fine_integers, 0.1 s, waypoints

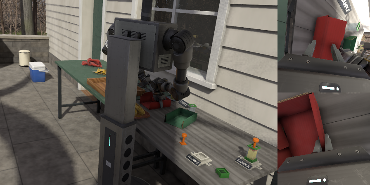R 416 79 19, 34 -7 -94, -25 -97 -2, 9. L 454 220 86, 19 -64 -74, -20 -77 61, 50. Base. Camera -1098 -1022 724, 71 63 -31, 68 -72 9
41606,7873,1931,30440,-3956,5405,898,45408,22006,8629,24282,-1580,3224,5041,0,0,0

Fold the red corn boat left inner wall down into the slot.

41674,7808,1360,30277,-4001,5325,0,45026,20955,7629,25380,-2056,3536,5876,3,0,-5
